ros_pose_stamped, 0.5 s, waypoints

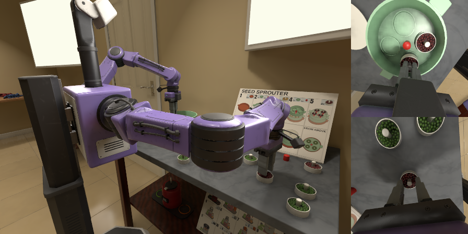R 455 -487 44, 0 0 -100, -100 3 0, 32. L 469 58 144, 0 0 -100, -97 -25 0, 11. Base. Camera -106 -715 396, 58 76 -28, 79 -61 -4
right_pose: {position: {x: 0.4550, y: -0.4869, z: 0.0439}, orientation: {x: 0.696, y: -0.718, z: 0.000, w: 0.002}}
right_gripper: {position: 0.0323}
left_pose: {position: {x: 0.4689, y: 0.0578, z: 0.1441}, orientation: {x: -0.791, y: 0.612, z: 0.001, w: 0.000}}
left_gripper: {position: 0.0115}
base: {forward: 0.0000, left: 0.0000, turn_left: 0.000}

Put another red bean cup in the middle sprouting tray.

right_pose: {position: {x: 0.4551, y: -0.4872, z: 0.0368}, orientation: {x: 0.696, y: -0.718, z: 0.001, w: 0.000}}
left_pose: {position: {x: 0.4687, y: 0.0577, z: 0.1271}, orientation: {x: -0.791, y: 0.612, z: 0.001, w: 0.001}}
left_gripper: {position: 0.0000}
